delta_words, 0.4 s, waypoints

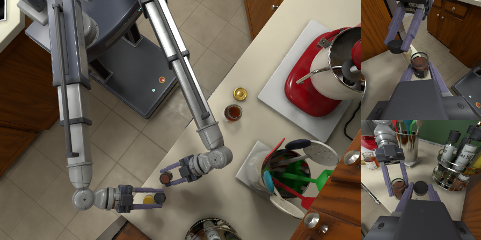R -72 827 -134, 91 42 -6, -6 -1 -100, 37. L -51 873 -69, -73 61 -30, -40 -2 92, 41. Camera 1887, 0 99 16, 100 0 0

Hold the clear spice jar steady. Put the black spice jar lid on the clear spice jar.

R left 30 up 13 away 35 ccw 17 tipright 4 close 36 L left 4 down 3 away 19 cw 15 tipright 1 close 10
